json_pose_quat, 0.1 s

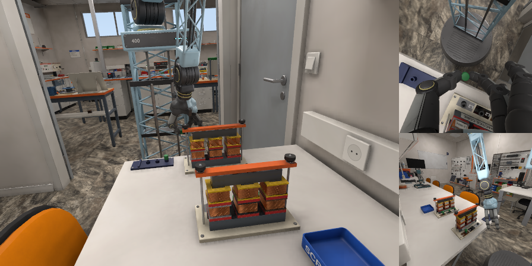R 292 115 114, -34 -15 -93, -41 91 1, 11, tips 0 -19 174, 30 95 176, 0 16 177, -30 95 177. Camera 1230 134 430, -94 6 -34, 9 99 -6
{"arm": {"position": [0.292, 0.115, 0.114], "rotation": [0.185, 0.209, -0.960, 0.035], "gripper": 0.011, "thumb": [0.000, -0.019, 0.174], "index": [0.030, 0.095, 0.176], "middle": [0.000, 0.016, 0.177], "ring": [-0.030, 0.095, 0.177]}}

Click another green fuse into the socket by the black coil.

{"arm": {"position": [0.292, 0.129, 0.114], "rotation": [0.183, 0.316, -0.929, 0.059], "gripper": 0.000, "thumb": [0.000, 0.009, 0.161], "middle": [0.000, -0.028, 0.149], "ring": [-0.030, 0.094, 0.177]}}
